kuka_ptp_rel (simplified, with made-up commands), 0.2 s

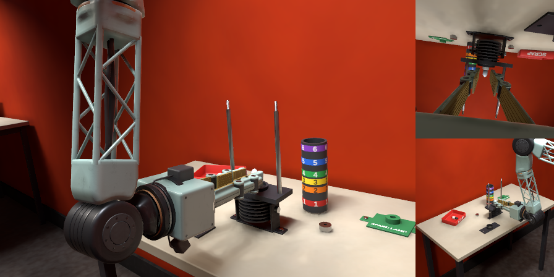R joints -24 70 127 -155 100 8, 849 216 122, 100 -1 -10, 1 100 1, 34. Torso joints 153. Camera 296 -209 378, 70 67 -22, 67 -73 -9

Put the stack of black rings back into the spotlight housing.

PTP_REL {A1 -2.26, A2 -3.76, A3 3.17, A4 7.02, A5 -5.31, A6 0.36}
GRIP(72.2)
